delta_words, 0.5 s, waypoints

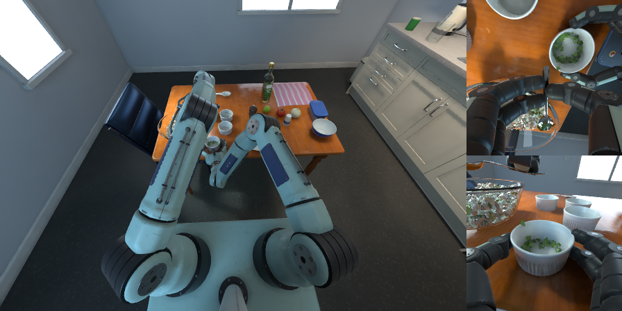R -124 793 630, -18 21 96, 98 0 19, 85, tips 0 -57 176, 15 52 178, -15 49 178. L -177 699 686, -15 99 -5, 32 0 -95, 0, tips 0 13 159, 15 -8 160, -15 -9 160. Camera 1574, 0 82 57, 100 0 0

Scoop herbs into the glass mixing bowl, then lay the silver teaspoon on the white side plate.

R right 0 tipaway 0 close 15t500510500i500493500m500493499 L left 43 up 36 away 16 tipaway 7 tipright 30t500497498i500503498m500502499
